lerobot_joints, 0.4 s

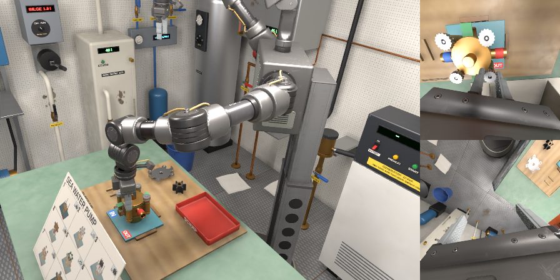R joints 141 8 -141 64 -85 61 125, 572 -241 543, 0 0 -100, 0 100 0, 110. L joints 91 52 -109 81 -72 3 145, 540 460 133, 0 0 -100, -41 91 0, 24. Torso joints 887. Base. Camera 235 1295 909, 4 -86 -51, -99 -9 7
{"right_j1.pos": 141.3, "right_j2.pos": 7.7, "right_j3.pos": -140.8, "right_j4.pos": 64.4, "right_j5.pos": -84.8, "right_j6.pos": 61.4, "right_j7.pos": 125.1, "right_grip.pos": 100, "left_j1.pos": 91.1, "left_j2.pos": 51.5, "left_j3.pos": -108.7, "left_j4.pos": 81.3, "left_j5.pos": -72.3, "left_j6.pos": 3.4, "left_j7.pos": 144.7, "left_grip.pos": 22, "t1.pos": 886.8, "forward.pos": 0.0, "left.pos": 0.0, "turn_left.pos": 0.0}

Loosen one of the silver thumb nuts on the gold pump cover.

{"right_j1.pos": 141.3, "right_j2.pos": 7.9, "right_j3.pos": -140.6, "right_j4.pos": 64.6, "right_j5.pos": -84.8, "right_j6.pos": 61.2, "right_j7.pos": 125.3, "right_grip.pos": 100, "left_j1.pos": 95.5, "left_j2.pos": 50.3, "left_j3.pos": -117.4, "left_j4.pos": 82.2, "left_j5.pos": -67.5, "left_j6.pos": 6.8, "left_j7.pos": 88.7, "left_grip.pos": 36, "t1.pos": 887.1, "forward.pos": 0.0, "left.pos": 0.0, "turn_left.pos": 0.0}
